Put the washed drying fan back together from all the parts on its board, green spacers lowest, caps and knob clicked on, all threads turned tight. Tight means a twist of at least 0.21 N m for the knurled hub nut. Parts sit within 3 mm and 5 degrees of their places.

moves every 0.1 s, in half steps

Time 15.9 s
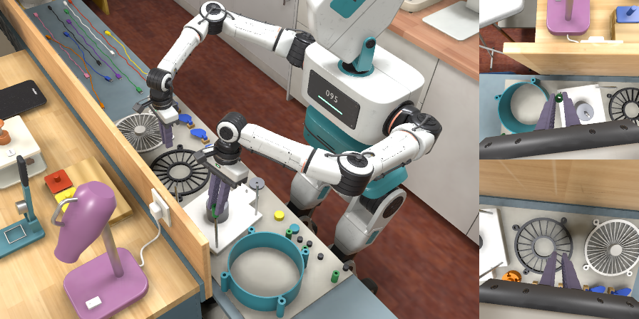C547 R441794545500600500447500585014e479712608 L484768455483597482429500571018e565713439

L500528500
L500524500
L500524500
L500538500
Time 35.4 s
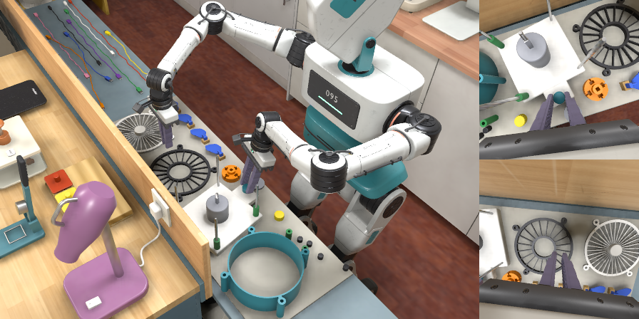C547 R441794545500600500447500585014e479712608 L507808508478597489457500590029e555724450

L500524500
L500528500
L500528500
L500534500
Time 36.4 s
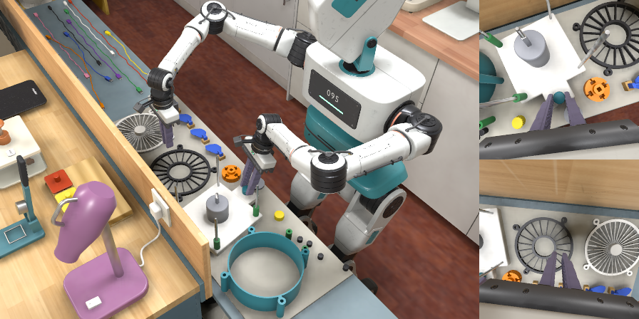C547 R442794545500600500447500585014e479712608 L507810508477597488457500590029e554725451

L500506500
L500498500
L500496500
hold
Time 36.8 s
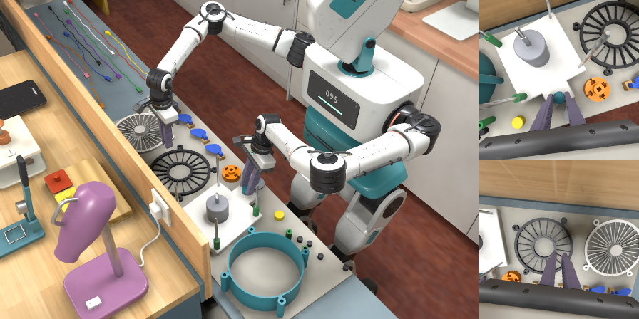C547 R441794545500600500447500585014e479712608 L507810508477597489457500590029e555725451

hold
hold
L500496500500502500513
hold
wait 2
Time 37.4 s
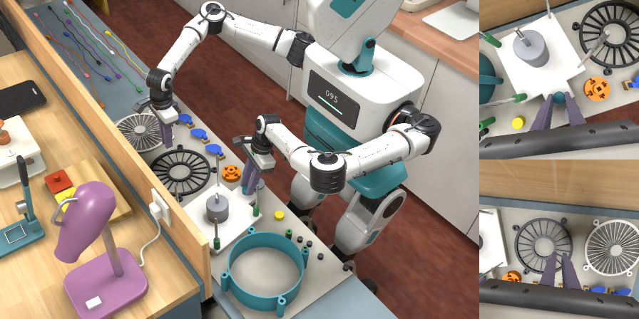C547 R441794545500600500447500585014e479711608 L507810508477597489457500591029e555725450

hold
hold
L502496500
L502500500500500498500
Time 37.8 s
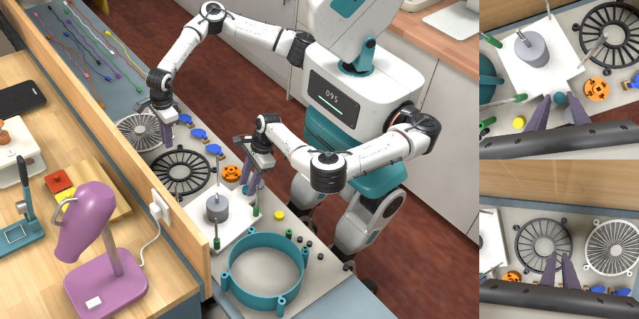C547 R441794545500600500447500585014e479711608 L507809508477597489457500591042e555725450

L502500500
L502488500
L508476502500500500492
L529476498500502500500
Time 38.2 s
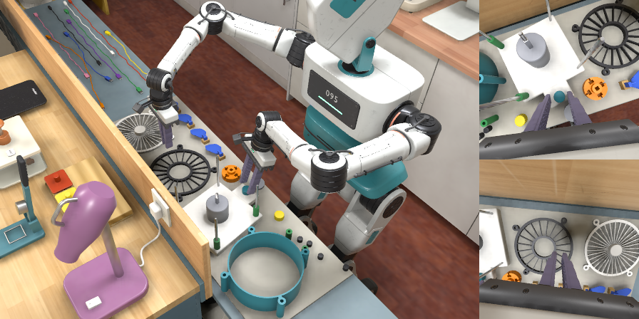C547 R441794545500600500447500585014e479712608 L508807508478597489457500590042e555723450

L553482490500504500500
L570486467500506500500
L580488444500508498500
L577492428500508498500
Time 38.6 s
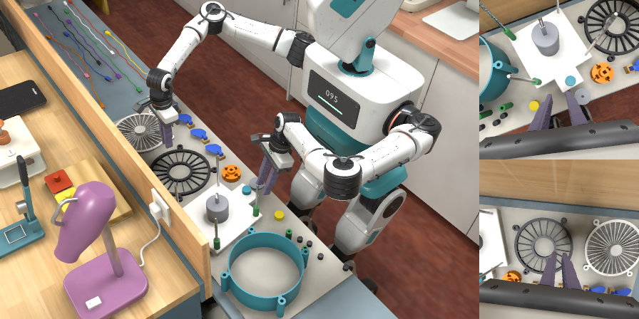C547 R441794545500600500447500585014e479712608 L522802502477597491462500592034e563720439

L571496418500508498500
L564500411500508498500
L555500407498508500500
L543500405498506500500
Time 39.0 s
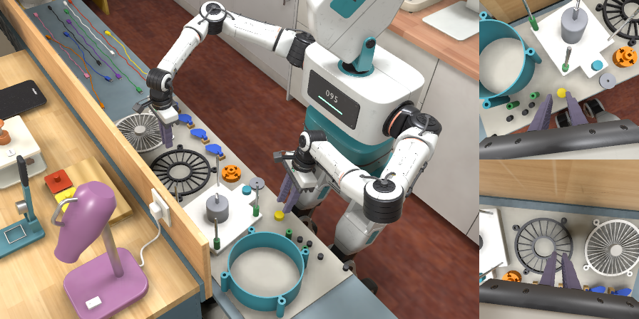C547 R441794545500600500447500585014e479712608 L537802482476597493468499595034e585718422

L528500408498506498500
L508502430498506498500
L490500455
L490500480
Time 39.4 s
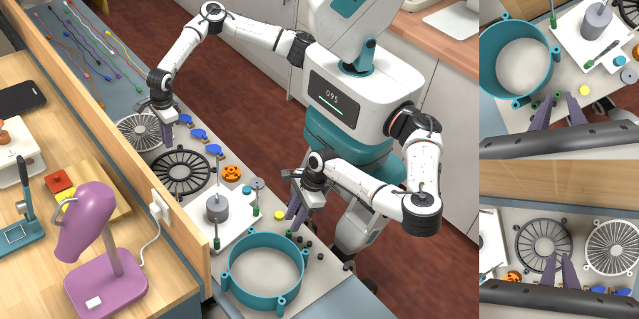C547 R441794545500600500447500585014e479712608 L539802467476597493472500596034e601719415

L495500495500500500500
hold
hold
hold
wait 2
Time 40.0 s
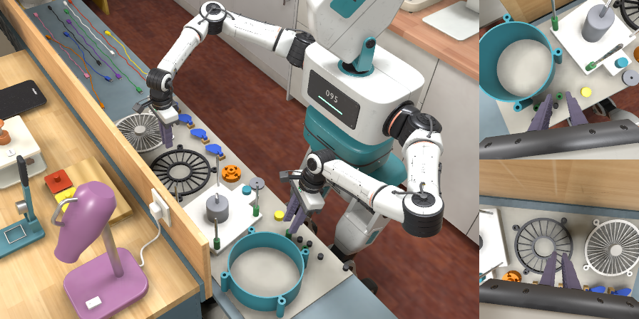C547 R441794545500600500447500585014e479712608 L538802466476597493472500596034e602719415

L502514500e498500500
L502528500
L500534498
L500536500
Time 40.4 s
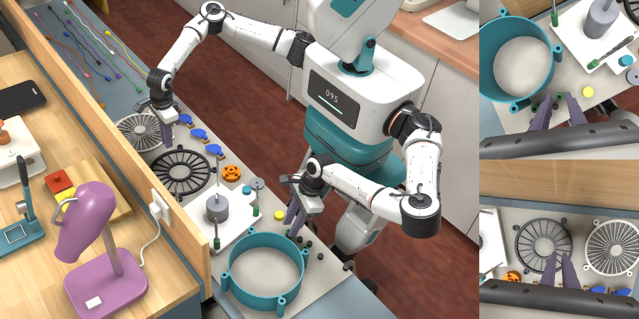C547 R441794545500600500447500585014e479711608 L539807466476597493472500596034e601721415

L500532500
L500526500
L500514500
hold
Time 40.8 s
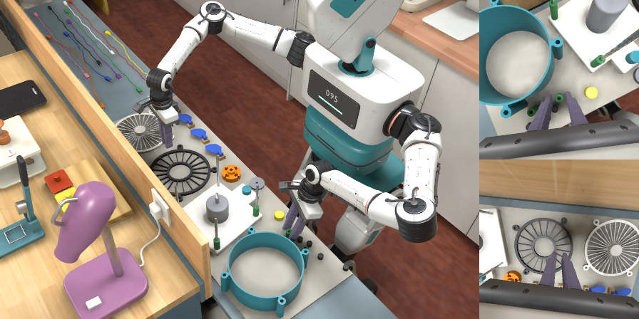C547 R441794545500600500447500585014e479711608 L539812466476597493472500596034e600724415

hold
L500500500500500500478
hold
hold
hold
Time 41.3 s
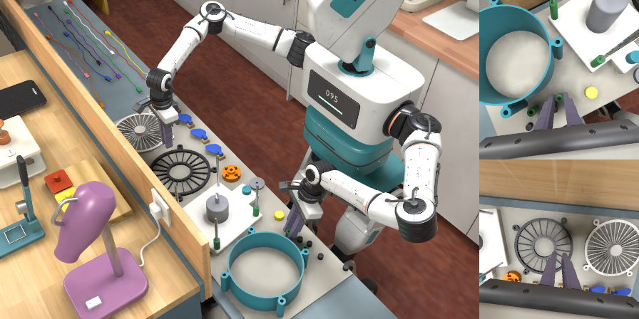C547 R441794545500600500447500585014e479711608 L539812466476597493472500596018e600724415

hold
hold
L500496500
L500482500500500500492
L500460500
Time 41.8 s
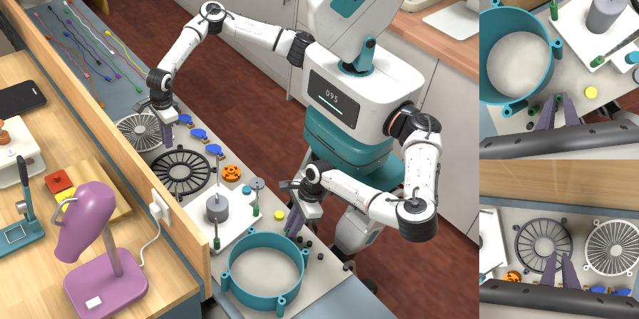C547 R441794545500600500447500585014e479711608 L539810466476597493472500596017e600723415

L500432502500502500500
L495410505
L485400513500504498500e498440510
L475400522500506498500
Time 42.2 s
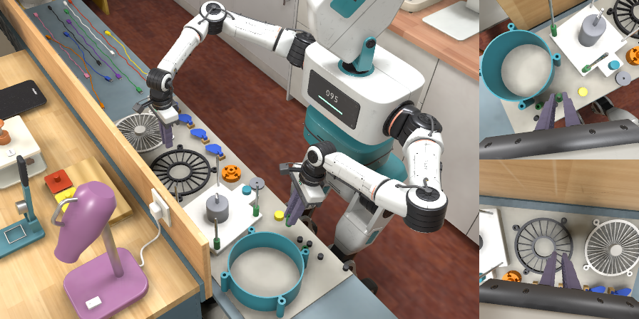C547 R441794545500600500447500585014e479711608 L537792467476597494474500596017e602713416

L463408533500506500500
L451418543500506500500
L441430552500508500500
L433442560500508500500e429462549
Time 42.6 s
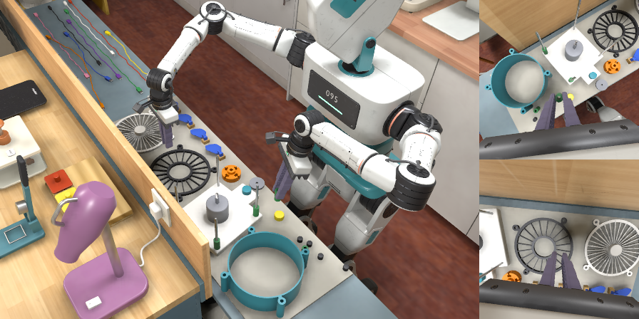C547 R441794545500600500447500585014e479711608 L529775475476597495478500597017e591703422

L428456565500506500500e426468557
L424466567500506502500e425480561
L421474568502506502500e426488565
L421482570502506502500
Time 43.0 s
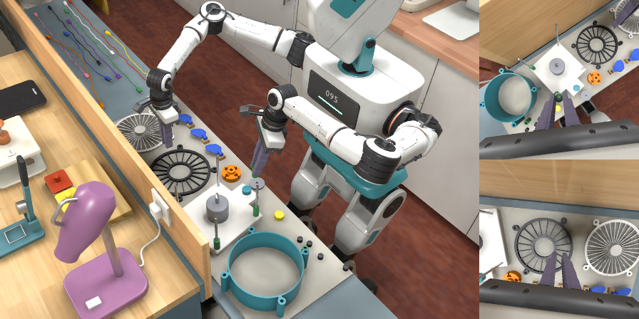C547 R441794545500600500447500585014e479711608 L510765491477597496483500599017e574698436

L421490572500506502500
L419496572500506502500
L419500568502506502500
L426504563501506504500
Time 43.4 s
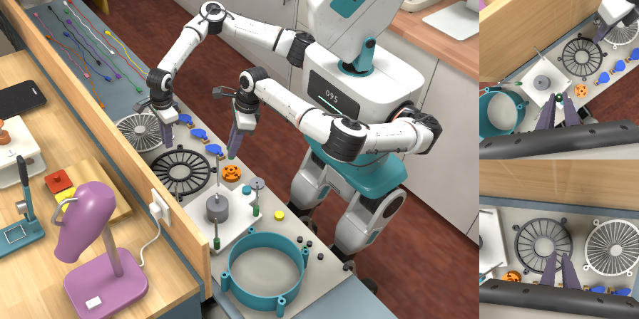C547 R441794545500600500447500585014e479711608 L493763508477597497488500599017e559699454

L444506548499506504500
L464506530
L482504511
L494502501
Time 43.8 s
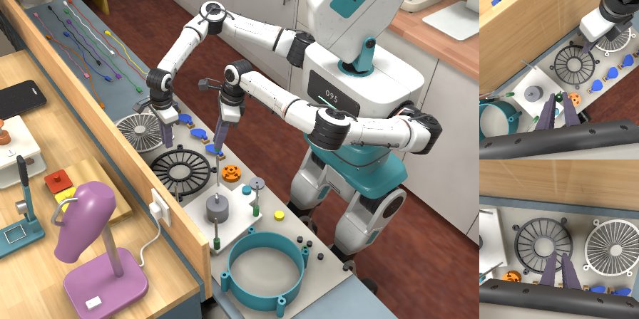C547 R441794545500600500447500584014e479711608 L484764515476597497491500600017e554701464

hold
hold
hold
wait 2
L500514500
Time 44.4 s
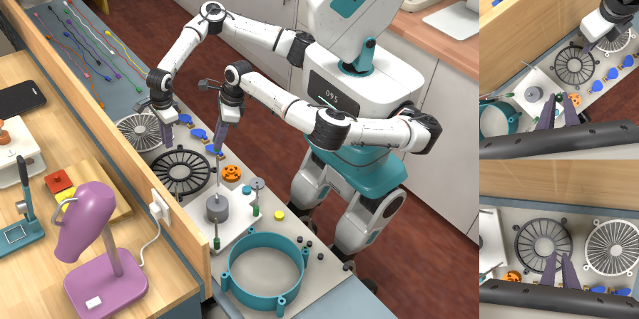C547 R441794545500600500447500585014e479712608 L484765515475597497491500600017e554701464

L500528500
L502530500
L502526500
L500524500
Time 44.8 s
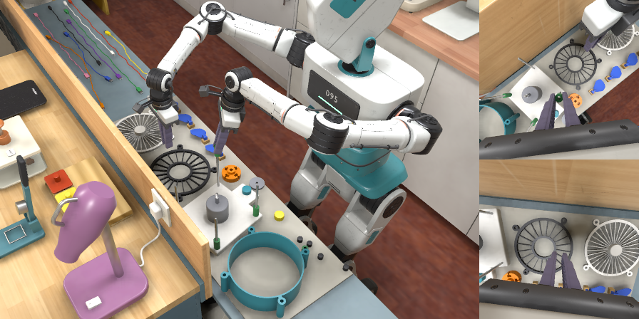C547 R441794545500600500447500585014e479712608 L484771515475597497490500600017e553704463

L500526500
L500540502
L500556502
L500570500
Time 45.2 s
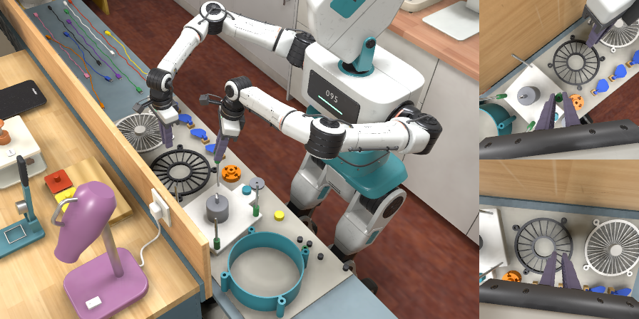C547 R441794545500600500447500585014e479712608 L484778515475597497491500600017e552708462

L500578500
L500582500
L500580500e494534501
L500568500e495526503
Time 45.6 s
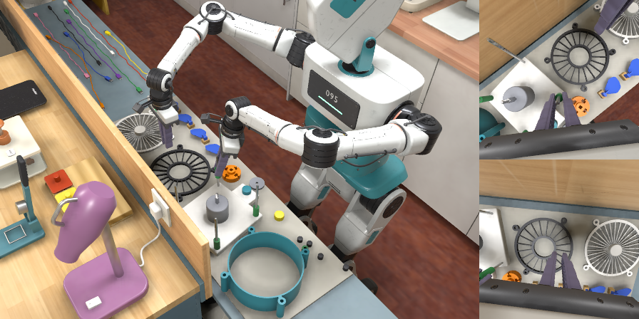C547 R441794545500600500447500585014e479711608 L484795515476597497490500600017e550717463

L500552500
L500536500
L500522500500500500514
L502512500
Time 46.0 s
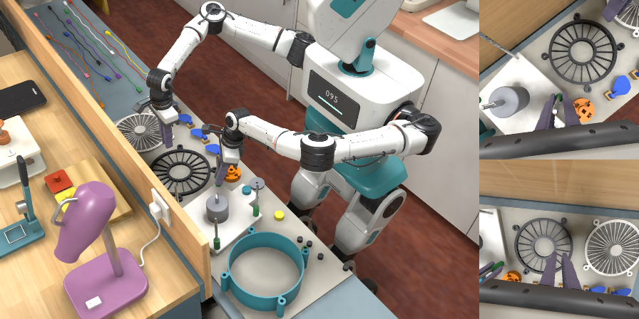C547 R441794545500600500447500585014e479712608 L484806515476597497490500600017e549721463

hold
hold
hold
hold
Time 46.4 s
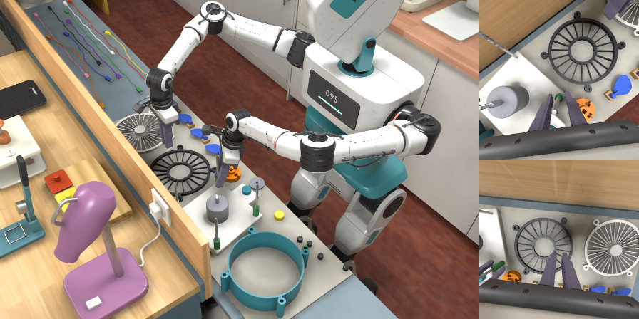C547 R441794545500600500447500585014e479712608 L484807515476597497490500600031e549721463

hold
hold
L498484500
L498468500500500500503
L500450500
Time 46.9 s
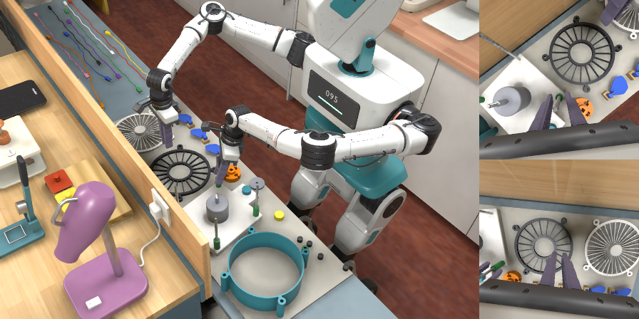C547 R441794545500600500447500585014e479712608 L484802515476597497491500600031e549719463

L502434500
L500414498
L500402498
L500398500500498500500
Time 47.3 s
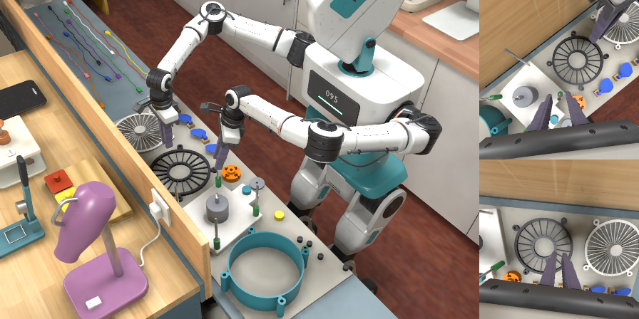C547 R441794545500600500447500585014e479712608 L484782515475597497490500600034e552710462

L505402497500494500500
L521420478498484498500
L541440459496474497500
L558466442494468499500
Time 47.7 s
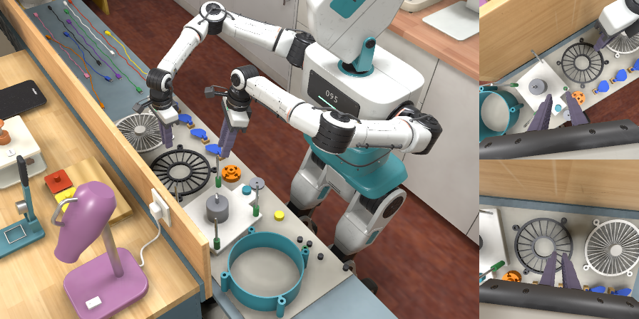C547 R441794545500600500447500585014e479712608 L489767511477597493479502598034e556700460

L569486430494466501500
L574500425494466501500
L576510425494466501500e546476450
L575518427492466500500e548478454
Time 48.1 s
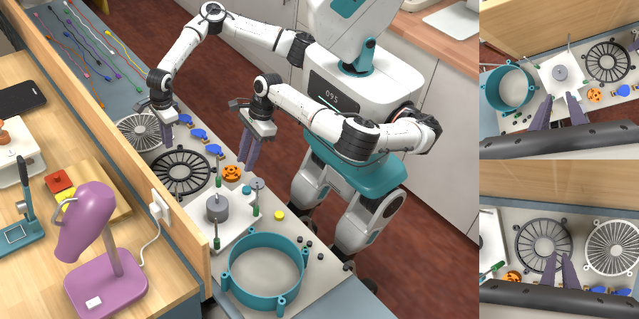C547 R441794545500600500447500584014e479712608 L507766493478596481451506587034e566694447

L573524427491464502500
L572530426493464503500
L571532428493466505500
L573534431491466504500
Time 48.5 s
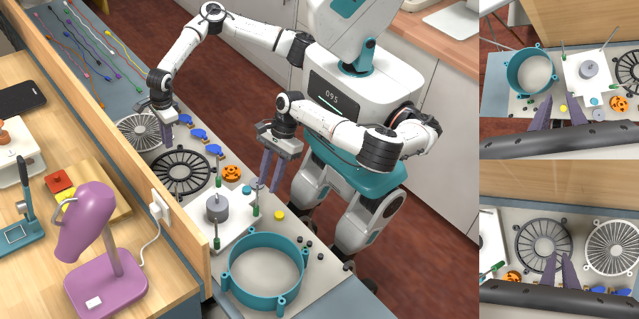C547 R441794545500600500447500585014e479712608 L523773476481594471430508571034e577692437

L570538432491466504500
L568542432493468507500e541502469
L568546434492468509500
L563552437490466510500
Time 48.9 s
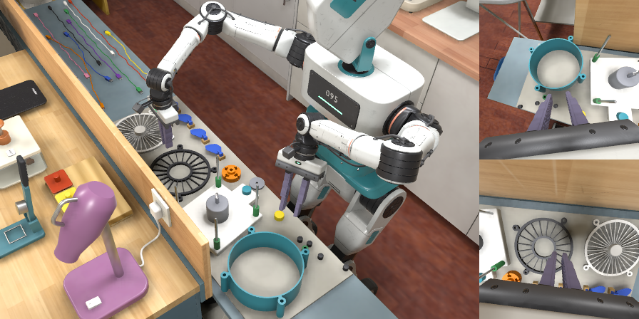C547 R441794545500600500447500585014e479712608 L536781463483591462416507553034e586693430

L558560442490468510500
L550566451492470511500
L543568459492470511500
L527556475495478507500
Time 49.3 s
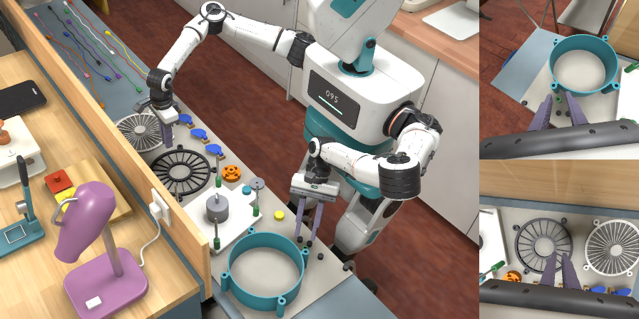C547 R441794545500600500447500585014e479712608 L549797451486586451404501529034e587701425

L510540490495486505500
L503520496
hold
L500500500
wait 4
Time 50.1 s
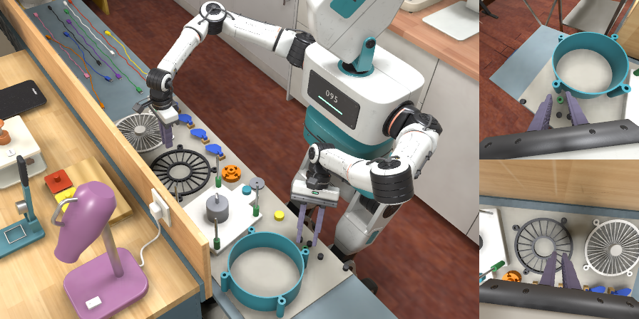C547 R441794545500600500447500585014e479712608 L549801451487585449403500525034e584705425

L500512500
L500528500
L500536500
L500534500
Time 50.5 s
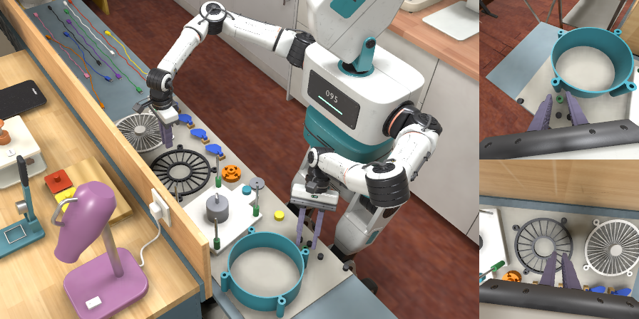C547 R441794545500600500447500585014e479712608 L549806450487585449403500525034e582708426

L500530500
L500526500
hold
L500504502
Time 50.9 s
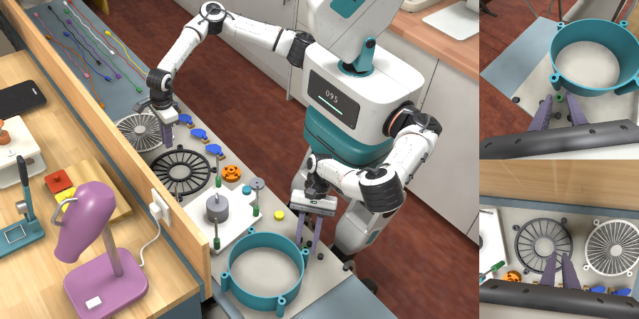C547 R441794545500600500447500585014e479712608 L549811450487585449403500525034e580712426

hold
L500500500500500500478
hold
hold
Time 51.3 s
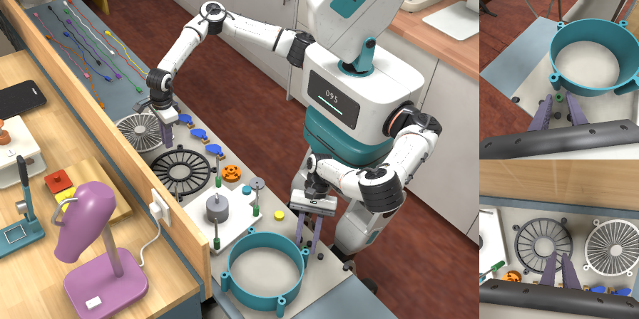C547 R441794545500600500447500585014e479712608 L549811451487585449403500525034e580712426

hold
hold
hold
R506504501500498500500 L500490500e502486502
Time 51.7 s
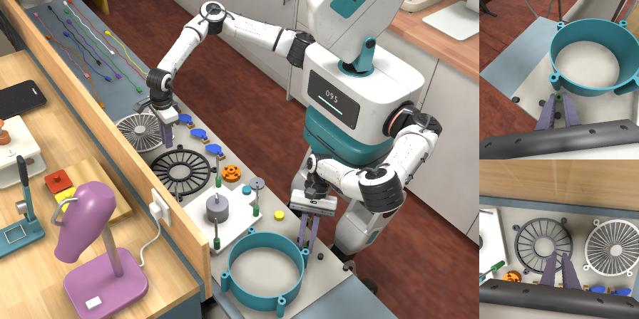C547 R441794545500600500446500584014e479712608 L549811451487585449403500525018e580712426

R520510504500494500500 L500472500500500500492
R535520509500486500500 L502454502502502500500
R553528512500480500500 L505444507502504498500
R566536515500476500500 L494436519503512496500
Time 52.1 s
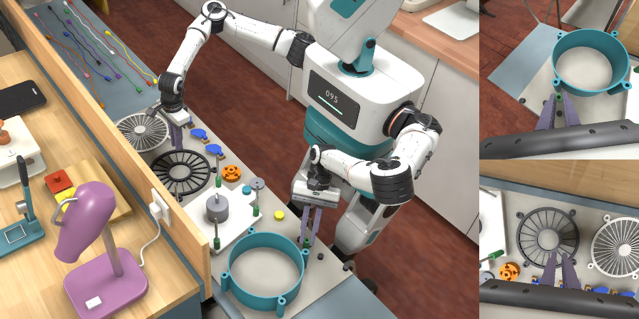C547 R451799547499600500437499577014e481713612 L550800452486586451404500528017e584705425

R570540516500472500500 L473428535505524497500
R562536514500476500500 L451430543507530495500
R545526509498484498500 L430440545505532495500
R526514505500490498500 L416450545505532497500
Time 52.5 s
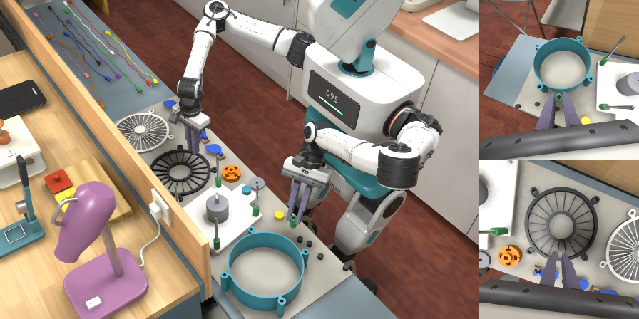C547 R463806550500600500425500566014e482716619 L537786461479589459413502549017e586696428

R510506502 L410456543506534499500e481482523
L406460541506534499500e479486522
L405464538504534501500
L403470536502534500500
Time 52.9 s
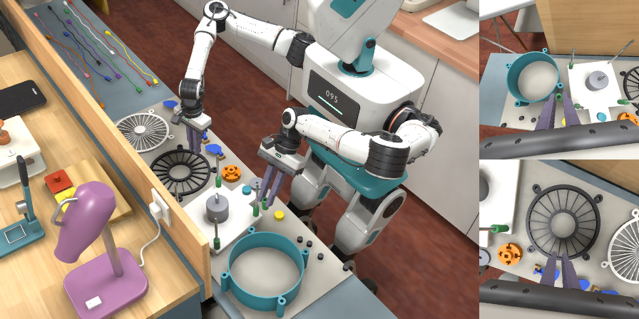C547 R463806550500600500425500566014e482716619 L516777470471590469428501570017e580694434

L401472536502534502500
L399472535501534504500
L400474533501534504500
L398474533501534504500
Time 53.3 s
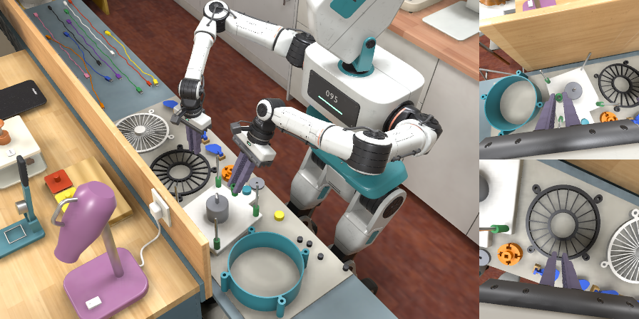C547 R463806550500600500425500566014e482716619 L497772477464590477446499584017e572696439

L397476529499534506500
L395478526498534508500
L395480524498534510500
L396482520496534509500
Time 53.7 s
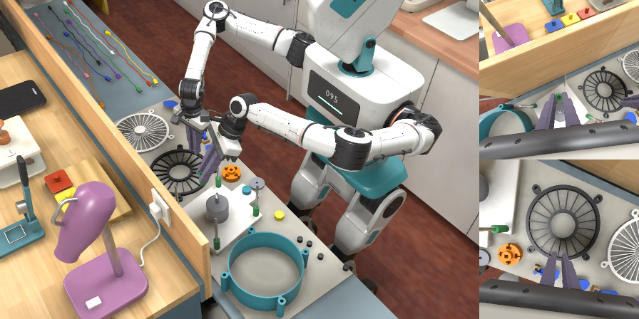C547 R463806550500600500425500566014e482716619 L471766484454588488473498596017e563701446

L399484515496532509500
L413488505496526509500
L440494496496518507500
L467498493497510504500
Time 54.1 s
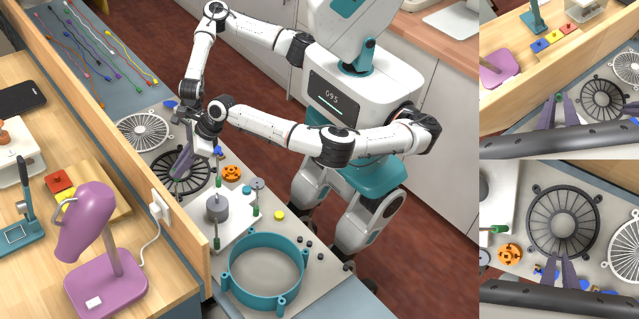C547 R463806550500600500425500566014e482716619 L455764485449586495490500599017e556707454

L487498495500504502500
hold
hold
hold
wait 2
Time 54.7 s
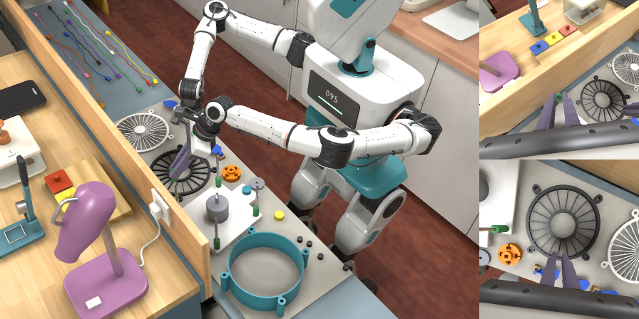C547 R463806550500600500425500566014e482716619 L454764485448585496491500600017e556707454

hold
L500514500
L500528500
L500530502500500502500
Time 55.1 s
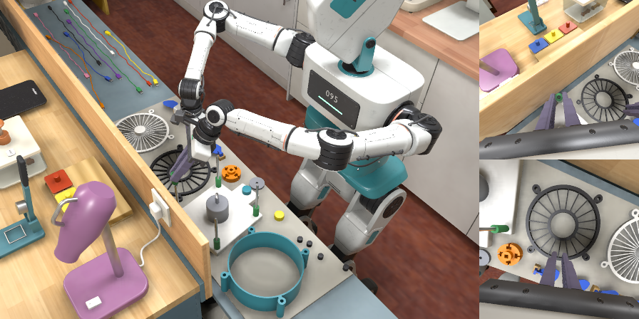C547 R463806550500600500425500566014e482716619 L454768485448585495491500600017e556709454

L500526502
L500526500
L500526500
L500538500
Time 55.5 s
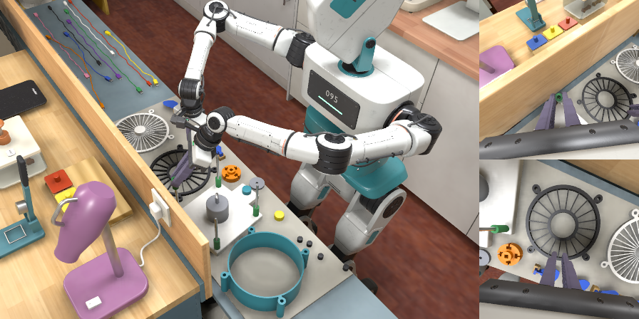C547 R463806550500600500425500566014e482716619 L454774485448585495491500600017e555711453

L500556500
L500572500
L500578500e491532502
L502582500e493532503
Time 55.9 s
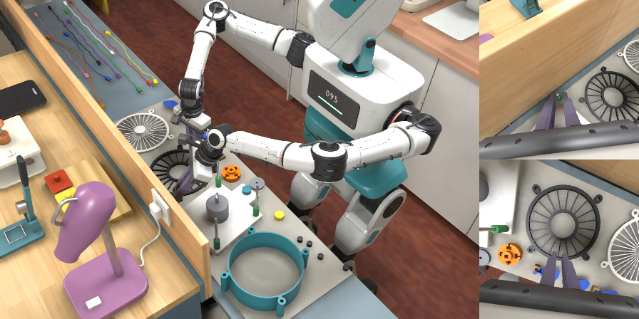C547 R463806550500600500425500566014e482716619 L454788485448585495491500600017e554718453

L502578500
L500566500
L500552500
L500536500
